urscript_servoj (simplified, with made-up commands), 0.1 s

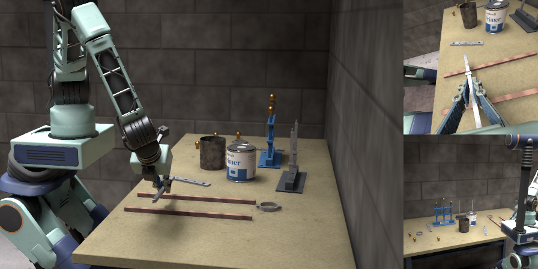R joints 64 43 25 121 20 51 32, 330 -81 66, 1 70 -72, 100 0 1, 9. Torso joints 291. Base. Camera 679 -1389 533, -18 96 -23, 98 18 0
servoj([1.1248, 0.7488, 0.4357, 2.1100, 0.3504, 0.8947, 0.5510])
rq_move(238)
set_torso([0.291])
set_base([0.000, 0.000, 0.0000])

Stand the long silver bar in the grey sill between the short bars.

servoj([1.1350, 0.6099, 0.5016, 2.1491, 0.3994, 0.9332, 0.5356])
rq_move(254)
set_base([0.000, 0.000, 0.0001])
